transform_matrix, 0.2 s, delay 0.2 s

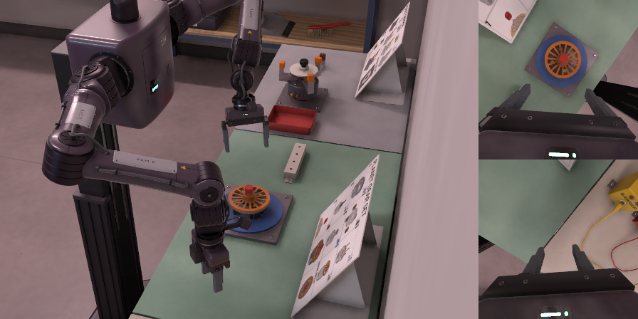R 422 -400 194, 0 0 -100, 71 -71 0, 56. L 337 138 205, 13 -22 -97, -87 -50 0, 110. Base. Camera 829 -1369 1289, -26 77 -58, 95 31 -2
right matrix: 0.709 0.706 -0.001 0.422 0.706 -0.709 -0.001 -0.400 -0.001 0.000 -1.000 0.194; gripper: 0.056
left matrix: 0.482 -0.866 0.131 0.337 -0.837 -0.500 -0.222 0.138 0.258 -0.003 -0.966 0.205; gripper: 0.110
base: 0.000 0.000 0.000

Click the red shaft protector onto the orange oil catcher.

done
